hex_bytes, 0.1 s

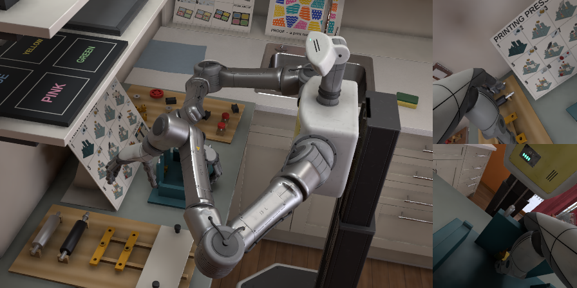R 32 1196 1415, 0 100 0, 99 0 -14, 28, tips 15 29 134, 25 73 135, 6 72 135, -11 74 132. L -176 1033 1191, 0 100 0, 98 0 -19, 104, tips 9 10 133, 25 -112 135, 6 -113 135, -11 -113 131. Base. Camera 1235, 4 60 80, 100 -6 0

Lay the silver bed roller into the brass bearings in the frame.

7FD7FD757800800800BC1800800800800800800800800800800800800800800800800800800000800800800800800800800800800800800800800800800
